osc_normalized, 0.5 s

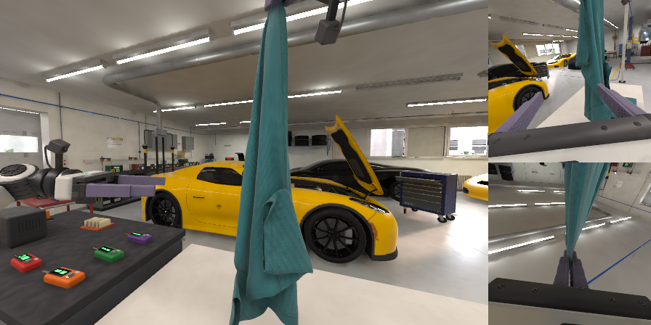R 520 123 909, 68 61 42, -67 74 0, 4. L 454 414 498, 64 -76 -9, -77 -64 0, 128. Base. Head 23 3. Camera 154 36 580, 92 39 -5, 39 -92 0

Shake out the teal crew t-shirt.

[0.000, 0.000, 0.000, 0.000, 0.000, 0.000, 0.98, 0.000, 0.000, 0.000, 0.000, 0.000, 0.000, -1.00, 0.000, 0.000, 0.000, 0.000, 0.000]
